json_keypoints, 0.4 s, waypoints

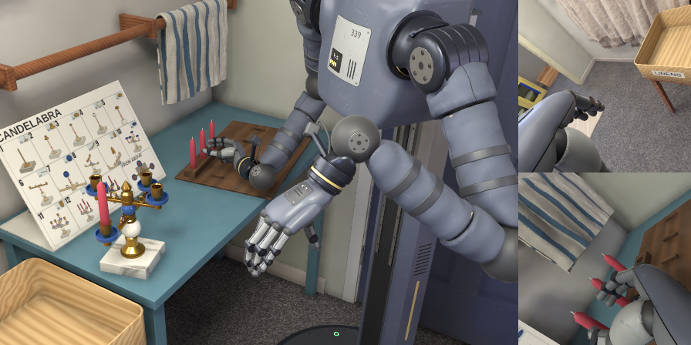R 243 -504 107, 77 -64 -3, -64 -77 0, 34, tips 15 22 125, 23 71 125, 6 72 126, -10 40 66, -22 39 60. L 386 278 313, 0 0 -100, -100 0 0, 96, tips 15 12 123, 21 -105 124, 4 -107 125, -13 -107 122, -28 -104 102. Base. Camera 735 935 882, -36 -79 -49, -91 40 3
{"right": {"points": [150.9, -427.2, 110.3, 260.5, -482.8, 107.3, 226.2, -524.4, 107.1], "thumb": [14.8, 22.4, 124.5], "index": [23.5, 71.2, 125.2], "middle": [6.2, 71.7, 125.7], "ring": [-9.9, 39.9, 66.1], "little": [-21.6, 39.0, 59.9]}, "left": {"points": [386.6, 278.1, 432.8, 328.5, 278.5, 312.8, 444.5, 278.1, 312.7], "thumb": [15.0, 12.3, 123.0], "index": [21.1, -104.9, 124.5], "middle": [4.2, -106.6, 125.4], "ring": [-12.6, -106.9, 121.5], "little": [-28.2, -104.4, 102.2]}, "base": [0.0, 0.0, 0.000]}

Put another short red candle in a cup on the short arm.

{"right": {"points": [151.7, -427.3, 105.1, 261.0, -483.6, 100.7, 226.4, -524.9, 100.3], "thumb": [14.7, 22.5, 124.5], "index": [23.4, 71.6, 125.2], "ring": [-10.0, 39.8, 66.1], "little": [-21.4, 39.0, 60.0]}, "left": {"points": [386.6, 278.2, 432.6, 328.5, 278.6, 312.7, 444.5, 278.2, 312.5], "thumb": [15.0, 12.0, 123.1], "index": [21.0, -105.0, 124.2], "middle": [4.5, -105.8, 124.6]}}
